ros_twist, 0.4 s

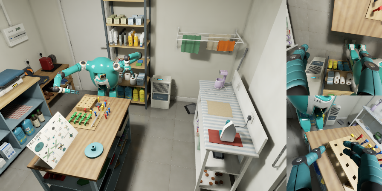R 500 -182 978, -53 66 -53, 51 75 41, 46, tips 0 -32 145, 12 31 146, -12 31 147. L 321 420 1130, 0 0 -100, 0 -100 0, 126, tips 0 75 145, 12 -74 147, -12 -74 147. Base. Camera 2187 829 2201, -81 -10 -58, -11 99 -2

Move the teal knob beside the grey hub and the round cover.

right_twist: {linear: {x: 0.020, y: -0.033, z: -0.036}, angular: {x: 0.21, y: 0.66, z: -0.71}}
right_gripper: {position: 0.046}
right_thumb: {thumb_x: 0.000, thumb_y: 0.000, thumb_z: 0.000}
right_index: {index_x: 0.000, index_y: 0.000, index_z: 0.000}
right_middle: {middle_x: 0.000, middle_y: 0.000, middle_z: 0.000}
left_twist: {linear: {x: 0.000, y: 0.000, z: 0.000}, angular: {x: 0.00, y: 0.00, z: 0.00}}
left_gripper: {position: 0.126}
left_thumb: {thumb_x: 0.000, thumb_y: 0.000, thumb_z: 0.000}
left_index: {index_x: 0.000, index_y: 0.000, index_z: 0.000}
left_middle: {middle_x: 0.000, middle_y: 0.000, middle_z: 0.000}
cmd_vel: {linear: {x: 0.000, y: 0.000}, angular: {z: 0.000}}
